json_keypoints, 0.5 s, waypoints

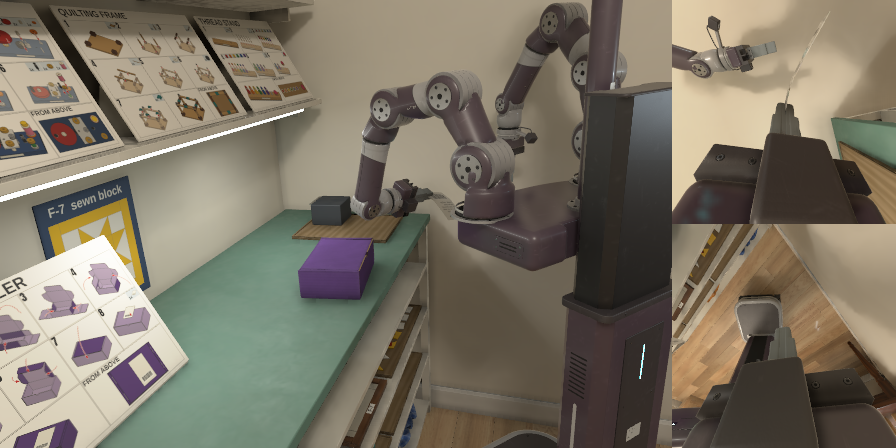R 378 -216 174, 0 0 -100, 15 -99 0, 0. L 410 64 172, 14 -99 -8, 38 12 -92, 0. Base. Camera -727 936 561, 85 -43 -31, -47 -88 -8
{"right": {"points": [377.7, -215.9, 294.0, 376.2, -206.6, 174.0, 379.3, -226.3, 174.1]}, "left": {"points": [394.0, 183.0, 181.4, 414.1, 65.7, 162.9, 406.5, 63.2, 181.2]}, "base": [0.0, 0.0, 0.000]}

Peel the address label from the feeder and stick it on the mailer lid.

{"right": {"points": [378.6, -214.9, 293.8, 377.1, -205.6, 173.8, 380.2, -225.6, 173.9]}, "left": {"points": [395.0, 183.9, 180.8, 415.0, 66.6, 162.4, 407.4, 64.1, 180.8]}, "base": [29.8, 19.1, 0.236]}
